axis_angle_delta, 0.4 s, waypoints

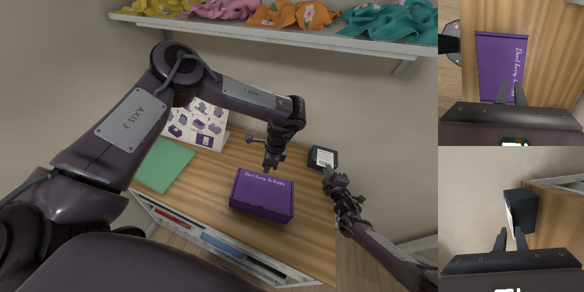R 747 -243 82, 95 27 -16, -17 0 -99, 18. L 536 22 201, 0 0 -100, 99 12 0, 13. Base. Camera 129 32 731, 61 29 -74, 43 -90 0

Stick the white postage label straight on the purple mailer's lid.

right position: 1.7 0.4 -0.5; rotation: -0.31 0.47 -0.83 0.3
left position: 0.0 0.0 0.0
base: 0.0 0.0 0.0
